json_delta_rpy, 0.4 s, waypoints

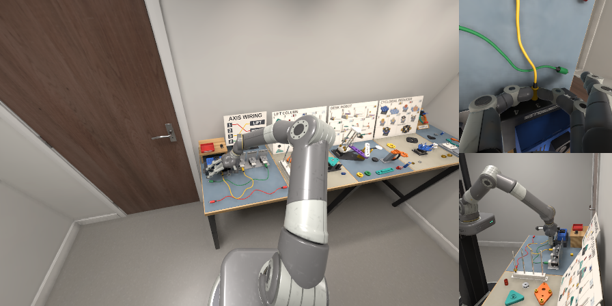R 615 207 872, -9 43 -90, -21 87 44, 6, tips 0 -16 158, 30 95 176, 0 13 161, -30 95 176. Camera 20 157 1654, 71 0 -71, 1 -100 0

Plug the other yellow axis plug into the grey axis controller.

{"arm": {"position": {"x": 4.0, "y": 0.4, "z": 1.0}, "rotation": {"roll": 0.0, "pitch": -1.0, "yaw": -0.6}, "grip": 0.00, "thumb": {"thumb_x": 0.0, "thumb_y": 11.1, "thumb_z": -6.9}, "index": {"index_x": 0.0, "index_y": -0.1, "index_z": -0.2}, "middle": {"middle_x": 0.0, "middle_y": -18.0, "middle_z": -11.0}, "ring": {"ring_x": 0.0, "ring_y": -0.4, "ring_z": 0.2}}}
